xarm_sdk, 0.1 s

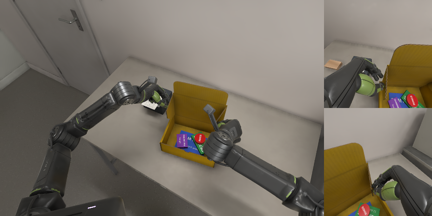R 528 -180 192, 46 38 -80, 59 -81 -4, 0, tips 15 43 124, 24 52 126, 6 52 125, -10 40 62, -21 40 55. L 586 44 195, 3 -59 -80, -96 -24 15, 10, tips 16 -34 125, 24 -59 126, 6 -59 125, -10 -40 66, -22 -40 59. Base. Camera 93 -150 874, 55 24 -80, 29 -95 -9
right.set_servo_cartesian([528.3, -179.7, 191.7, -177.0, -36.8, 34.4])
right.set_gripper_position(0)
right.move_thumb(15.0, 43.0, 124.1)
right.move_index(24.1, 52.2, 125.8)
right.move_middle(6.2, 51.9, 124.8)
right.move_ring(-9.6, 40.2, 61.6)
right.move_little(-20.9, 39.6, 55.3)
left.set_servo_cartesian([585.8, 43.6, 194.7, 169.7, -35.1, -70.0])
left.set_gripper_position(87)
left.move_thumb(15.5, -34.3, 124.7)
left.move_index(23.7, -59.1, 125.7)
left.move_middle(6.4, -59.3, 125.0)
left.move_ring(-9.6, -40.4, 65.8)
left.move_little(-21.6, -39.5, 59.4)
base.move(0.0, 0.0, 0.0)

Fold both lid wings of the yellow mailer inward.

right.set_servo_cartesian([529.6, -181.0, 191.5, -176.9, -36.7, 32.9])
right.set_gripper_position(131)
right.move_thumb(15.0, 29.0, 124.1)
right.move_index(25.1, 64.2, 125.8)
right.move_middle(6.2, 62.9, 124.8)
right.move_ring(-9.6, 40.2, 63.4)
right.move_little(-20.9, 39.6, 58.3)
left.set_servo_cartesian([585.7, 43.4, 194.5, 169.7, -35.1, -70.0])
left.set_gripper_position(95)
left.move_thumb(16.5, -33.2, 124.9)
left.move_index(24.1, -59.1, 126.0)
left.move_middle(6.5, -59.5, 125.1)
left.move_ring(-9.6, -40.4, 65.0)
left.move_little(-21.4, -39.5, 59.5)
base.move(-0.1, 0.0, 0.0)
